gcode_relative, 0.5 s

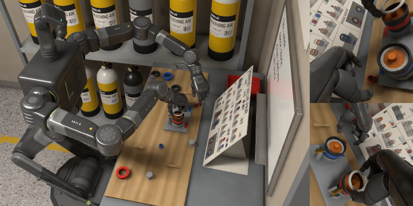R 546 69 934, 0 0 -100, 81 59 0, 30, tips 15 15 125, 15 76 125, 6 43 72, -10 40 64, -21 39 58. L 617 213 882, 0 0 -100, -55 84 0, 36, tips 15 -12 124, 15 -82 126, 7 -44 74, -10 -40 66, -21 -39 59. Base. Camera 735 -979 2049, -19 68 -70, 97 23 -5

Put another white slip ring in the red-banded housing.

T1 G91 G1 X0.9 Y-1.3 Z-1.6 A0.0 B0.0 C0.0 S27.4
T2 G91 G1 X0.4 Y-0.2 Z-3.5 A0.0 B0.0 C0.0 S33.5
T2 M100 (thumb) 0.0 -2.9 0.0
T2 M100 (index) 0.0 2.4 0.0
